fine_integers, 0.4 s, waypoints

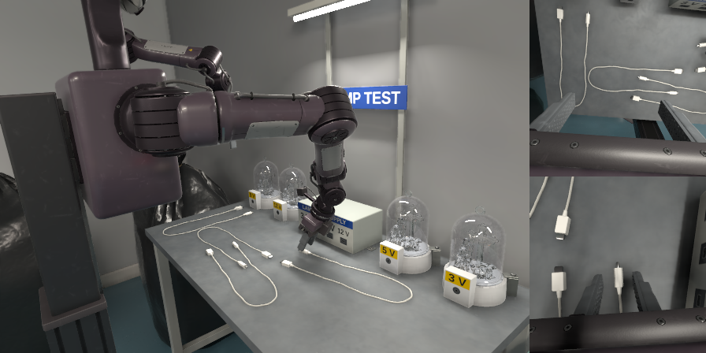R 524 -32 836, -12 44 -89, 97 26 0, 38. L 434 272 1136, 0 0 -100, 0 -100 0, 110. Base. Camera -113 -792 1329, 53 81 -26, 82 -57 -7
52388,-3225,83571,-16691,-21725,-3975,3784,43441,27225,113642,31404,-4,-32,11000,0,0,0

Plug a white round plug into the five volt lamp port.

52374,-2993,81856,-16608,-21802,-3989,3784,43462,27170,113640,31407,-4,-37,11000,-35,21,-1
